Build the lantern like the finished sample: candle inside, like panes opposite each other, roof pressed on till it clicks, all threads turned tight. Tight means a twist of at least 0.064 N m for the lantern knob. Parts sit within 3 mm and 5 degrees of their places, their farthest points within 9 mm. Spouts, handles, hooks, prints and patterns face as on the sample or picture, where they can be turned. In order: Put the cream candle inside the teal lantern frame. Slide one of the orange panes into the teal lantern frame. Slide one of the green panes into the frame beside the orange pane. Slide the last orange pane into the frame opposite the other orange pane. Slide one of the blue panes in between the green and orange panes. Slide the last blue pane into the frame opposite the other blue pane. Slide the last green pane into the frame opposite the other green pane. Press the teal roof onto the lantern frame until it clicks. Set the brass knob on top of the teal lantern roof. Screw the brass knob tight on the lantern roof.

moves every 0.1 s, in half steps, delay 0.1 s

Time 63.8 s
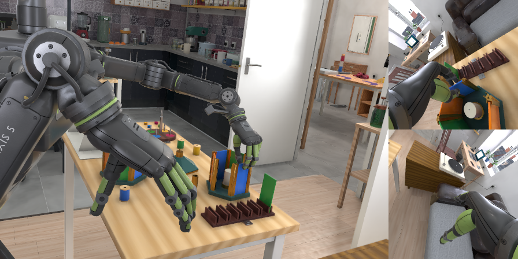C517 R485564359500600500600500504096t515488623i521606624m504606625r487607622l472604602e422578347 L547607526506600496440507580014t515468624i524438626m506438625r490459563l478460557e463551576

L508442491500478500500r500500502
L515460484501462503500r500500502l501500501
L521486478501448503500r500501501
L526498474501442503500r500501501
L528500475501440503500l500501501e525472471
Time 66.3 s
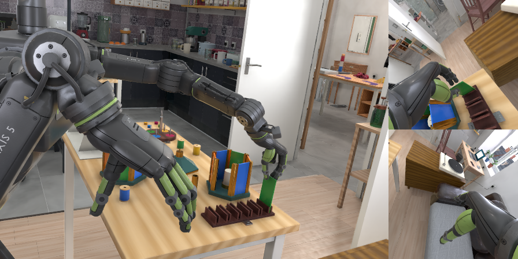C517 R485564359500600500600500504096t515488623i521606624m504606625r487607622l472604602e422578347 L566609508500600500412500453014t515468624i524439626m506438625r490460566l479461560e482545541

hold
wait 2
L496500502t500496500i500506500m500505500
L496502502
L496502500t500496500i500506500m500505500
L496500500t500496500i500507500m500505500
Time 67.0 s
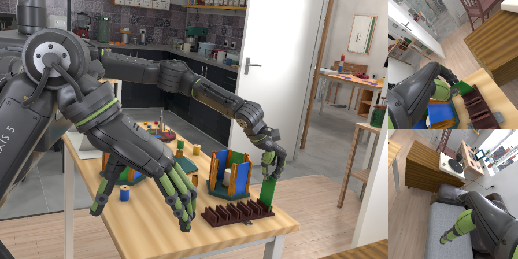C517 R485564359500600500600500504096t515488623i521606624m504606625r487607622l472604602e422578347 L566610508500600500412500453007t515465624i524443626m506443625r490460566l479461560e482545541

Lt500496500m500505500
L494498501t499496500m500505500
L494496501t500496499i499504498m500501499
L496492502t501490496i498507497m500503497r500500498l500499498
L498480503t502483493i497509496m499506496r500500497l501500497
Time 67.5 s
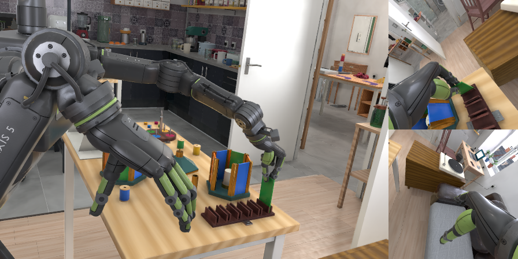C517 R485564359500600500600500504096t515488623i521606624m504606625r487607622l472604602e422578347 L565610508500600500412500453001t515463625i525448626m506447626r490460566l479461560e482545541

L499464502t502483493l501499497
L494438501t502483494i497510497m499507497r500500497l501499497
L490416505500498500500i497510496r500500497
L478406512500490500500t502484494l500500498
L462402519501480498500r500500497l500500498e491442525
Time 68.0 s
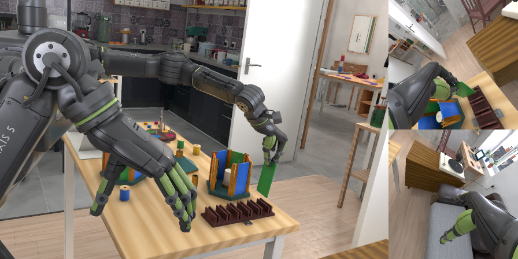C517 R485564359500600500600500504096t515488623i521606624m504606625r487607622l472604602e422578347 L564595508500600500413500452000t515461624i524448626m506447625r490460561l479460555e481539544

L446406525501470498500
L433414536503460499500r500499497l500499498
L417442542503454499500
L405470549503452499500
L404490551503452499500r500499498l500499498e479486541
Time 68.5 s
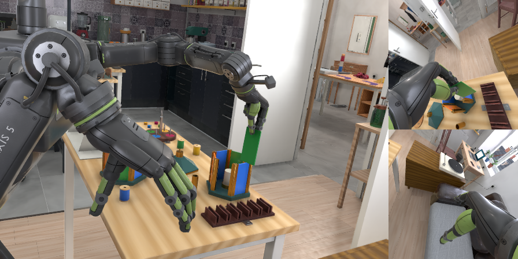C517 R485564359500600500600500504096t515488623i521606624m504606625r487607622l472604602e422578347 L547575517503600502433503426000t515461624i524448626m506447625r490459558l479459553e477526554

L412498546504454500500e481476530
L441512529503470502500e488472511
L474522512502486501500r499499499e496480500
L492520505e500492496
hold
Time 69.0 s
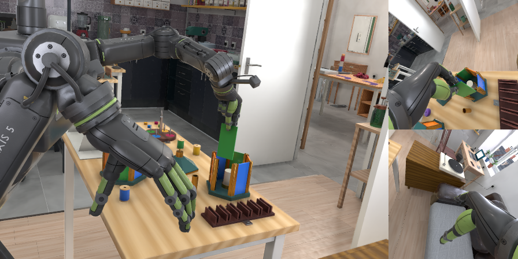C517 R485564359500600500600500504096t515488623i521606624m504606625r487607622l472604602e422578347 L532577524503600505456505411000t515461624i524448626m506447625r490458556l478458551e473521561

hold
L496500502
hold
hold
L499498502500498500500
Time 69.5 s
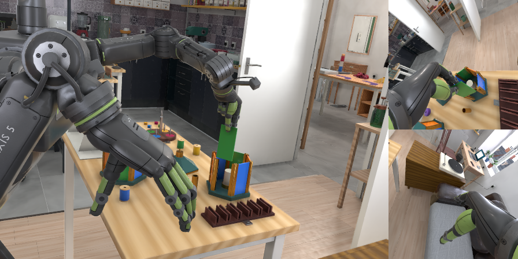C517 R485564359500600500600500504096t515488623i521606624m504606625r487607622l472604602e422578347 L532578525503600505456505410000t515461624i524448626m506447625r490458556l478458551e473521561

L502502501504494498500
L503504502508488495500
L503508502508490495500e509492478
L500508500e503484483
L499508502500498500500e501490491
